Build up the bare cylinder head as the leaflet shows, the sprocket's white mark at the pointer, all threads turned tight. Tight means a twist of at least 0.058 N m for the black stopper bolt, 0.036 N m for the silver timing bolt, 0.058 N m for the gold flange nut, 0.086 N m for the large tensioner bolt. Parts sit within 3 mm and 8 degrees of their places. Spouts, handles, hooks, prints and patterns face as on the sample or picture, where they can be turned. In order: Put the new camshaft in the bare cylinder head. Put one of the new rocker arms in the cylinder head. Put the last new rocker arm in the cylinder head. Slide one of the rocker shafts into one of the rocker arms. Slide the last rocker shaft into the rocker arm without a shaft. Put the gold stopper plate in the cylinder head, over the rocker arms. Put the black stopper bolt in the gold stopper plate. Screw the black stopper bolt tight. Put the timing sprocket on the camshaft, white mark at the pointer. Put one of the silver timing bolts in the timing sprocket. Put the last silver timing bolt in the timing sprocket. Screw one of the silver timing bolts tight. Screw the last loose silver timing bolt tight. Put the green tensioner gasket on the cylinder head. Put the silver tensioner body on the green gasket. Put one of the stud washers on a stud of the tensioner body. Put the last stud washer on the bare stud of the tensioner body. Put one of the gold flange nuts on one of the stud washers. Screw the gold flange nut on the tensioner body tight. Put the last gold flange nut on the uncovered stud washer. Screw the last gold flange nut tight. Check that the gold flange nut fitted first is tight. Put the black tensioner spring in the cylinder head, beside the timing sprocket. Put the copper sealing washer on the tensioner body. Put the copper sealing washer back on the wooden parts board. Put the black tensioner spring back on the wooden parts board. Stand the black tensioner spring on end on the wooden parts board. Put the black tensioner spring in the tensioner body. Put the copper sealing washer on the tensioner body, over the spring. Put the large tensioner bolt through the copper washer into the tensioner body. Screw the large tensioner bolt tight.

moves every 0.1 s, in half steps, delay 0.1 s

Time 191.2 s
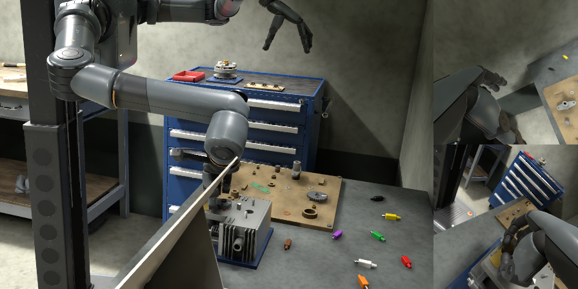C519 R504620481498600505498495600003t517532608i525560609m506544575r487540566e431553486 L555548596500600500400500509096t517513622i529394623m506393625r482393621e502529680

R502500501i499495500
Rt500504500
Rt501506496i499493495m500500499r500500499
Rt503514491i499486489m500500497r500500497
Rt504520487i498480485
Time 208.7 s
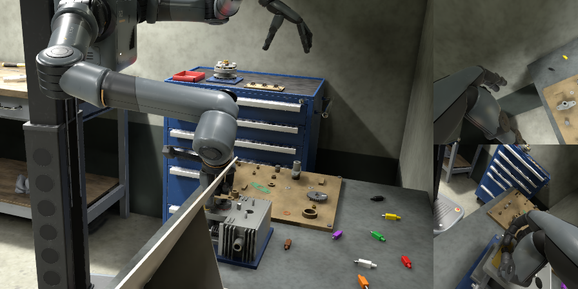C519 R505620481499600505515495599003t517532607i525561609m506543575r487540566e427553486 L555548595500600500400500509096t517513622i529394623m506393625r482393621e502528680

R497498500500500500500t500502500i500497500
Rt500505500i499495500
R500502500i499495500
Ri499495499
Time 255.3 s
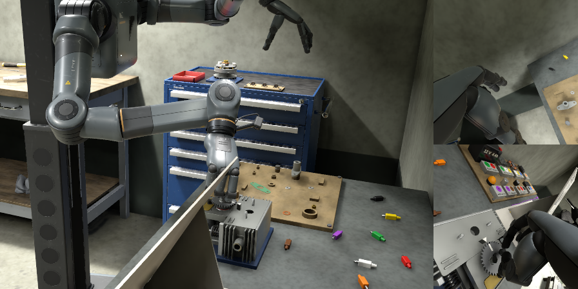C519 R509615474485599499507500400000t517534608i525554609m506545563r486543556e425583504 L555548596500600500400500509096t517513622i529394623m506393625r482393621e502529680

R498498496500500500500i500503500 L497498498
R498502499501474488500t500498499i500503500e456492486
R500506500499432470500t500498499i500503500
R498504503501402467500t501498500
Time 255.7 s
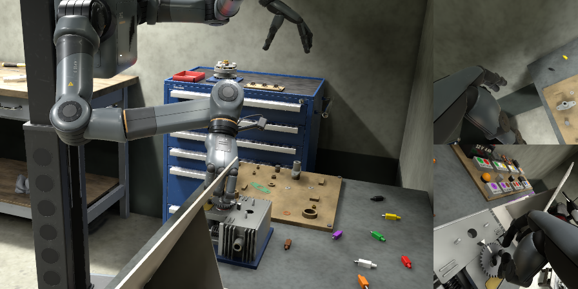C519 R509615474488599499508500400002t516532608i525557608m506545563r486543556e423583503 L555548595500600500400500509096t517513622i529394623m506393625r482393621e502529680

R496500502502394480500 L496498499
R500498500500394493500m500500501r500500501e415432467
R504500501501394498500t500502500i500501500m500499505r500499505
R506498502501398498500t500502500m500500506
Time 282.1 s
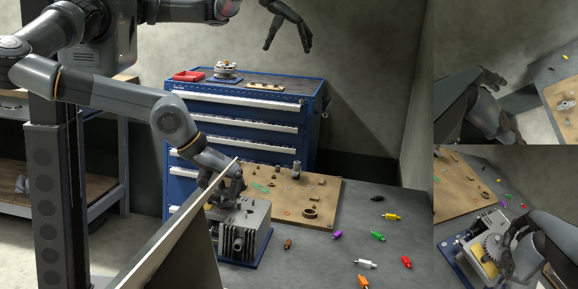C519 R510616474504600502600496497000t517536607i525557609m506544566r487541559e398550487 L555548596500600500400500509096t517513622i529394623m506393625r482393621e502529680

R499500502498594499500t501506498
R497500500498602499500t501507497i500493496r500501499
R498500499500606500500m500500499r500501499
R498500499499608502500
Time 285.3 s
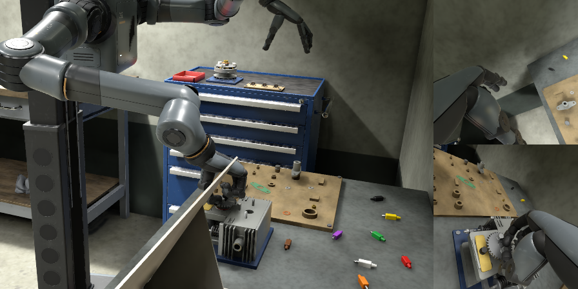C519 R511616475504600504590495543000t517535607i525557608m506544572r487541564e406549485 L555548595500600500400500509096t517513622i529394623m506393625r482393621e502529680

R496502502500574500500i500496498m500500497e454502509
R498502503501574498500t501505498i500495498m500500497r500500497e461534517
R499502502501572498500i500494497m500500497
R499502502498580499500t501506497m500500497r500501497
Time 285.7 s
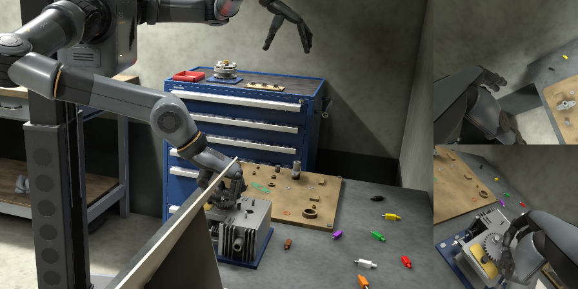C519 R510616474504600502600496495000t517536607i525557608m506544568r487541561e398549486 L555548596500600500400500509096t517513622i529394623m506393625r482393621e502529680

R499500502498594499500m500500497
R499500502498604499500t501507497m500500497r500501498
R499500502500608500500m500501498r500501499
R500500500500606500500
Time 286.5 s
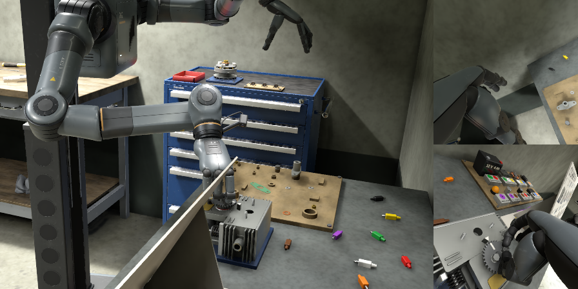C519 R509616475503600495513495401000t517535607i525557608m506545563r486543556e414581501 L555548596500600500400500509096t517513622i529394623m506393625r482393621e502529680

R498496496t500498500i500503501
R500498497500476500500
R501500498500434500500i500502500
R501500498500404500500t501500500
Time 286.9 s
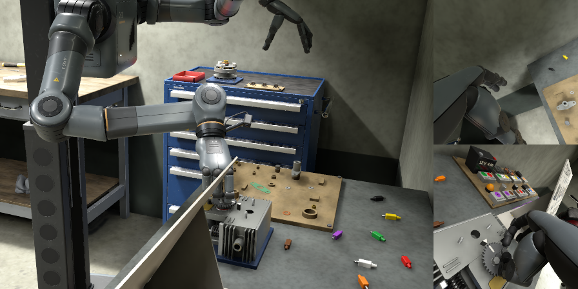C519 R509616474502600496515495401002t517533607i525559609m506544563r487542557e414580501 L555548596500600500400500509096t517513622i529394623m506393625r482393621e502529680

R500498500501394498500e415430464
R500498500501392498500
R502498501501392498500
R504498501501400498500m500500505r500499504
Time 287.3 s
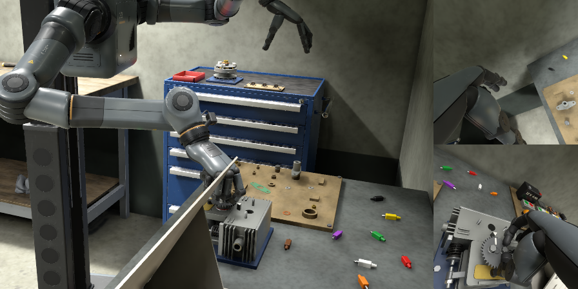C519 R510616474504600499578496437002t517533608i525560609m506544563r487542557e398567493 L555548595500600500400500509096t517513622i529394623m506393625r482393621e502529680

R504498501500416497500t500499500m500500506r500499505
R503498500500426497500m500500506r500499506
R501500498500430500500t500505500i500496500m500500507r500499506e535442478
R502498497500430500500t500505500
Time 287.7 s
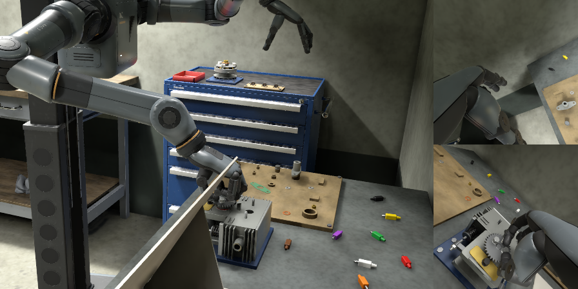C519 R510616474504600501600496498003t517533607i525560609m506544569r487541562e398547486 L555548595500600500400500509096t517513622i529394623m506393625r482393621e502529680

R503500500500430500500i500501500
R500500503503446500500t500500499i500499499
R500500503503474500500t501503498i500496498m500500499r500501498
Rt501505497i499493497m500500497r500500497
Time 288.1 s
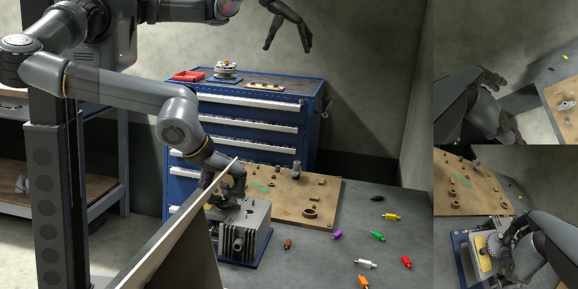C519 R511616474504600504590495543000t517536608i525559609m506544574r487540566e406548485 L555548595500600500400500509096t517513622i529394623m506393625r482393621e502529680

R499500502500502500500t501504498i500496498r500500497
Rt501502499i500498499m500500497r500500497
R500500500500502500500m500500497r500500497
R498502499499522502500m500500497r500500497
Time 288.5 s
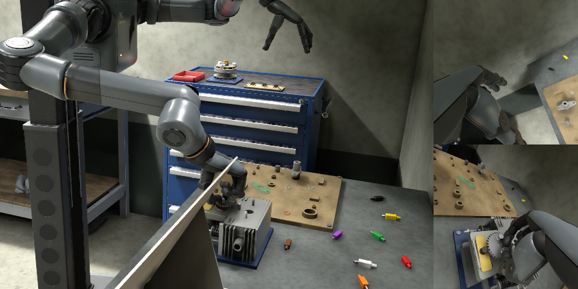C519 R511616475504600504589495545000t517536607i525558609m506544571r487540563e406549485 L555548596500600500400500509096t517513622i529394623m506393625r482393621e502529680

R498502499499550502500t500503499i500497499m500500497r500501498
R497502500500566500500m500500497r500501498e463474501
R496502502501570498500t500504499i500496498m500500497r500501498e461508510
R498502503501570498500i500495497m500500497r500501498
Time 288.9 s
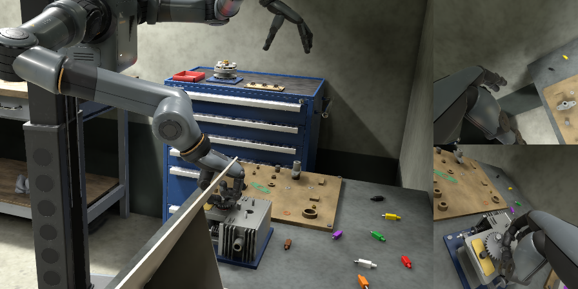C519 R511617474504600502599496516000t517536607i525558609m506544567r487541560e402544484 L555548596500600500400500509096t517513622i529394623m506393625r482393621e502529680

R499502502500572500500t501505498i499494497m500501498r500501498
R499502502500580500500t502506498m500501498
R499500502498594499500t502506497i500493496r500501499
R497500500498606499500
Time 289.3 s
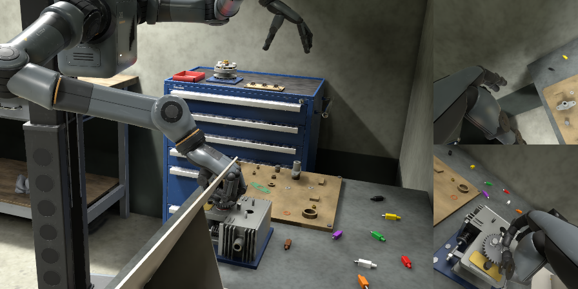C519 R510617474504600501593496464000t517536607i525558609m506545564r487542557e396556489 L555548595500600500400500509096t517513622i529394623m506393625r482393621e502529680

R498500499498608499500
R500500500500608500500
R500500500499606502500i500494497e595562533
R500498500499574502500t500503499i500498499
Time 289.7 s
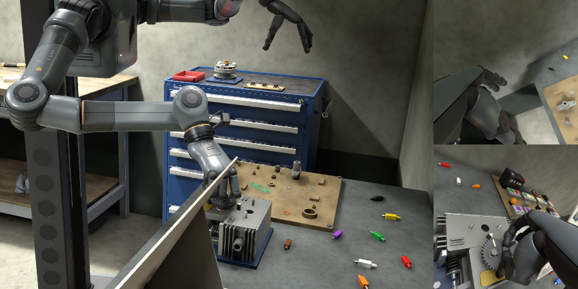C519 R509617474504600497541496409000t518535607i525557608m506545563r486543557e406576498 L555548596500600500400500509096t517513622i529394623m506393625r482393621e502529680

R501498498499534502500t500501500i500501500
R500496497t500499500i500502500
R498496496500498500500t501498500i500503501
R500498497500466500500i500502500
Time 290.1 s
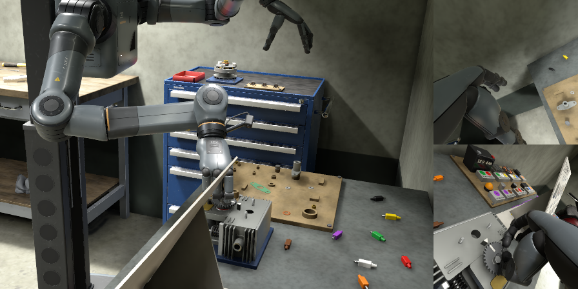C519 R509616475502600495508495400000t517535608i525557608m506545563r486543557e416581501 L555548596500600500400500509096t517513622i529394623m506393625r482393621e502529680

R501500498500426500500e429458472
R503500500500400500500
R500500500500392500500
R500500500500392500500e440420467
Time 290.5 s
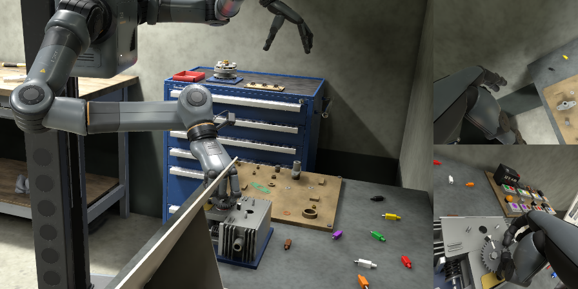C519 R510616474504600497551496414003t518533607i525559608m506545563r486543557e404573496 L555548596500600500400500509096t517513622i529394623m506393625r482393621e502529680

R503498502501394498500m500500501
R504498501501404498500m500499503r500499502
R503498500500418497500i500501500m500499504r500498504
R503498500500430497500m500500506r500498506
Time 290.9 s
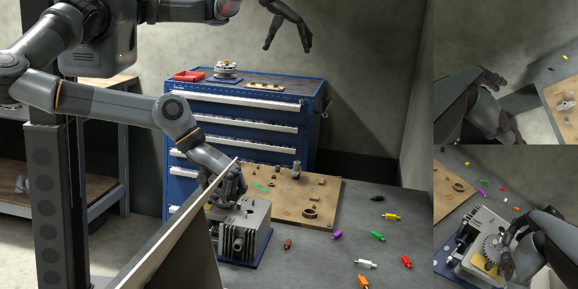C519 R510616474504600501596496473003t518533607i525559608m506545565r486543557e396554488 L555548595500600500400500509096t517513622i529394623m506393625r482393621e502529680

R503496500501450498500m500500506r500499505
R503496500501476498500t500499500m500500506r500499505e516472492
R500498500
Rm500500503r500500503
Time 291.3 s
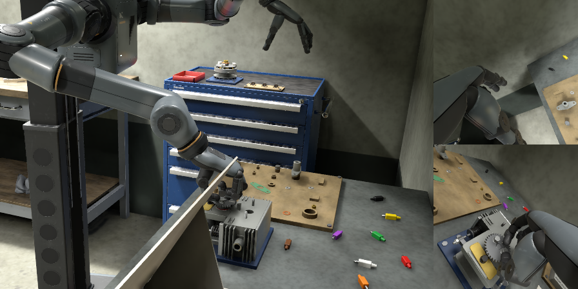C519 R511616474505600502599495509003t518533607i525560608m506544572r487540564e401542484 L555548595500600500400500509096t517513622i529394623m506393625r482393621e502529680

hold
R500500500500486500500
R501500498500464500500
R501500498502448501500t500505500i500496500
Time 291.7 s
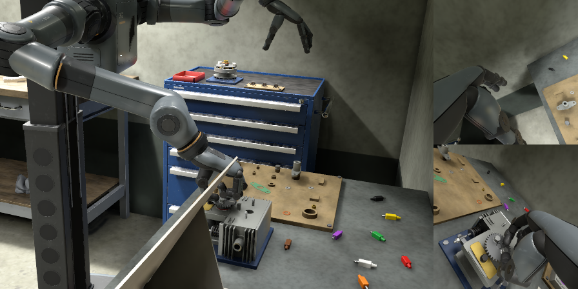C519 R511616474505600502599495514003t518532607i525560608m506544575r487540567e401542484 L555548596500600500400500509096t517513622i529394623m506393625r482393621e502529680

R502502501502442501500
R502502504500456500500i500496500
Rt500499500i500500501
R497502500t500502499i500498499m500500499r500500499
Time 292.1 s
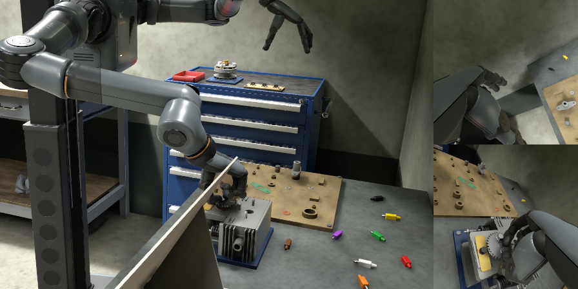C519 R511616475503600505588495548000t518535608i525558609m506544575r487540567e407549484 L555548595500600500400500509096t517513622i529394623m506393625r482393621e502529680

R497502500500502500500t501505497i500496497m500500497r500500497
R498502499499520502500t501503499i500497498
R498502496499548502500t501503499i500496498m500500497r500500497
R497502498500566500500i500497498m500500497r500500497e462456498
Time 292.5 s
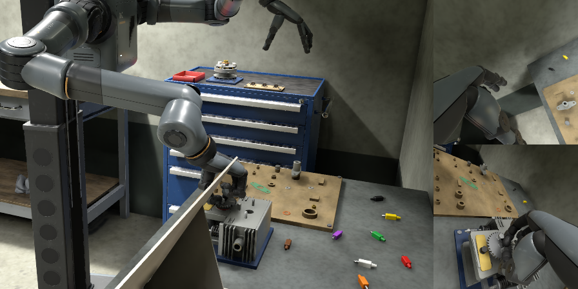C519 R511616474503600504590495544000t518536607i525558609m506544573r487541564e407548484 L555548595500600500400500509096t517513622i529394623m506393625r482393621e502529680

R496502502500570500500i500496498m500500497r500500497e463482503
R498502503501568498500i500495497m500500497r500500497e462522512
R499502502501568498500t500504498m500500497r500500497
R499502502500576500500t501505498i500493497m500500497
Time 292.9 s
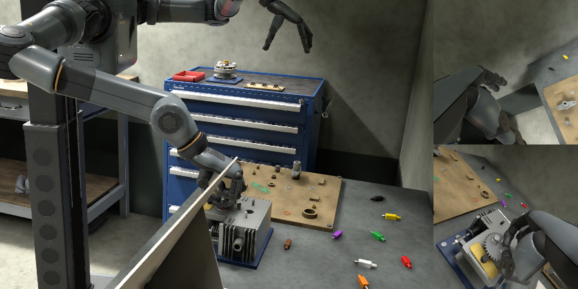C519 R510617474504600502600496497000t518536607i525558608m506544569r487541561e399545485 L555548596500600500400500509096t517513622i529394623m506393625r482393621e502529680

R499500502498592499500m500500497r500501498
R499500502498602499500t501506498m500500497r500501498
R499500502498606499500
R498500499498608499500
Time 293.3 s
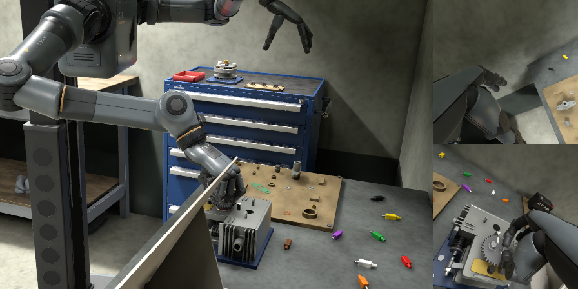C519 R510617474504600499578496438000t518536607i525557609m506544565r487541558e397564492 L555548596500600500400500509096t517513622i529394623m506393625r482393621e502529680

R498500499498610499500t501506497m500501499r500501499
R500500500497584500500t501503498i500497498
R501500498499542502500t500501500i500501500m500500501r500500501
R500498497t500499500i500502500m500499501r500499501e511498498
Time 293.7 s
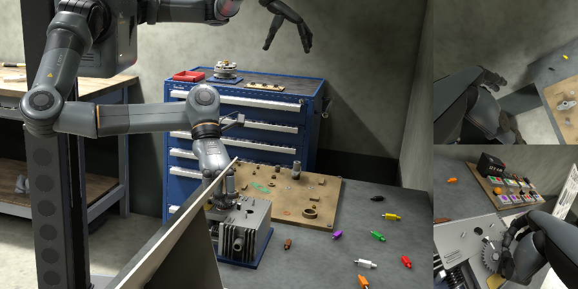C519 R509616475503600495517495402000t517535607i525556609m506545563r486542557e412579499 L555548596500600500400500509096t517513622i529394623m506393625r482393621e502529680

R500496497500500500500i500503501
R500498497500476500500t500498500i500503501
R501500498500434500500i500502500
R501500498500404500500
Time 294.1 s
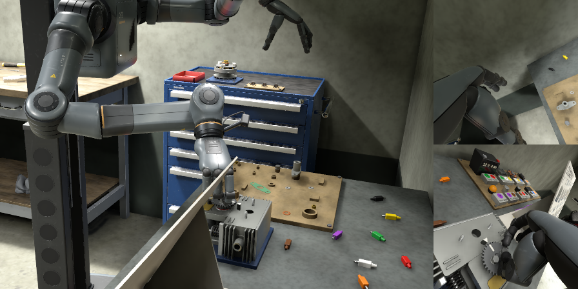C519 R509616474503600496520495402001t517534607i525559609m506544564r487541558e412577498 L555548595500600500400500509096t517513622i529394623m506393625r482393621e502529680

R501498498500394500500t501500500e424428469
R503498500501394498500
R504498501501396498500m500500503r500499502
R504498501501404498500t499500500m500500506r500499505e492390460
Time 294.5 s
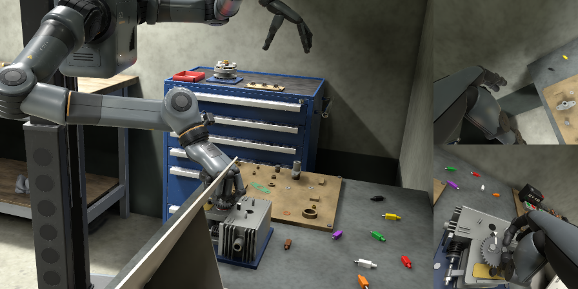C519 R510616474504600499580496440003t518533607i525560609m506544564r487541558e397563492 L555548595500600500400500509096t517513622i529394623m506393625r482393621e502529680

R503498500501418498500m500500506r500499506
R503498500501428498500m500500506r500500506
R503496500501442498500m500500505r500500504
R503494500500468497500
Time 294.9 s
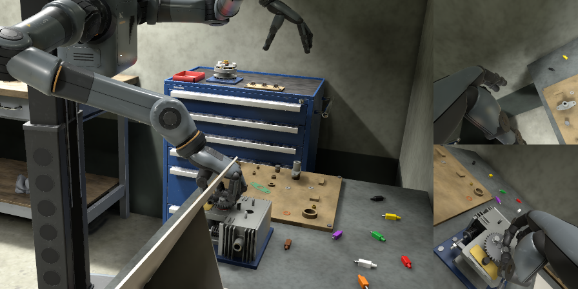C519 R510617474504600502600496499003t517533607i525560609m506544571r487540564e400542484 L555548595500600500400500509096t517513622i529394623m506393625r482393621e502529680

R500496500501490498500r500500501
R497500500r500500501
hold
R500500500500492500500t500504500i499496500
